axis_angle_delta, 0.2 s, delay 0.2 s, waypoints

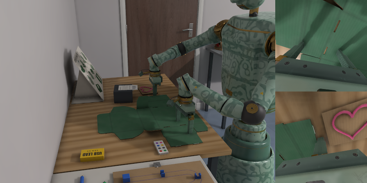R 481 -286 12, 0 0 -100, -2 -100 0, 0. L 449 122 15, 1 0 -100, 10 -100 0, 110. Base. Camera 844 1051 595, -17 -91 -38, -98 20 -3

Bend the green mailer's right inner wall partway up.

right position: 0.1 1.0 1.1; rotation: 0.56 -0.31 0.77 0.8
left position: 0.0 0.1 -0.6; rotation: 0.01 0.23 -0.97 0.4; gripper: 11.0
base: 0.0 0.0 0.0
